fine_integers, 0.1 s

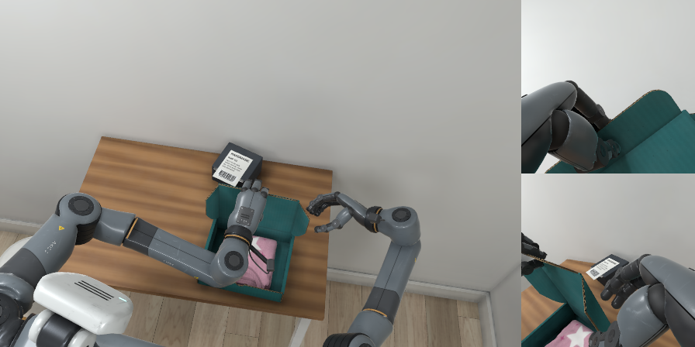R 607 -300 201, -36 73 -57, 89 45 1, 41, tips 17 18 124, 26 76 125, 6 76 125, -15 76 121. L 596 -149 264, 83 1 -55, -55 3 -83, 0, tips 17 -39 122, 24 -53 125, 6 -53 125, -13 -53 121. Base. Camera -112 -246 1323, 58 9 -81, 25 -97 8
60700,-29958,20066,-11822,-19196,-6213,4119,1660,1801,12358,2617,7578,12466,560,7561,12474,-1516,7584,12128,59637,-14909,26442,-16037,16353,-8443,0,1668,-3926,12248,2403,-5332,12505,560,-5264,12453,-1307,-5276,12126,0,0,0

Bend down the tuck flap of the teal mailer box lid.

60829,-29985,19966,-11821,-19178,-6204,4124,1669,1795,12360,2580,7588,12462,560,7568,12470,-1478,7638,12145,59731,-14846,25809,-15624,15819,-8794,28,2056,-6278,11241,2301,-3592,11749,560,-4436,12033,-1307,-4783,11961,8,0,0
